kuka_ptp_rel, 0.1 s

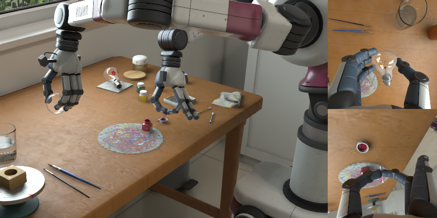R joints 91 -7 82 74 -84 -64 -109, 461 214 54, -20 33 -92, -98 -14 16, 0, tips 0 -9 129, 23 87 141, 0 5 131, -23 87 141. L joints 125 54 49 76 94 76 19, 622 515 148, 0 26 -97, 100 -1 0, 53, tips 0 39 144, 23 -20 146, 0 -32 147, -23 -21 146. Torso joints 148. Camera -349 1394 717, 52 -75 -41, -81 -59 4

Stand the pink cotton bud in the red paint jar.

R: PTP_REL {A1 -0.15, A2 -0.82, A3 0.92, A4 -2.49, A5 2.13, A6 -1.70, A7 3.65}
L: PTP_REL {A1 0.13, A2 0.10, A3 -0.02, A4 0.22, A5 -0.08, A6 0.05, A7 0.12}
L: GRIP(38.5)
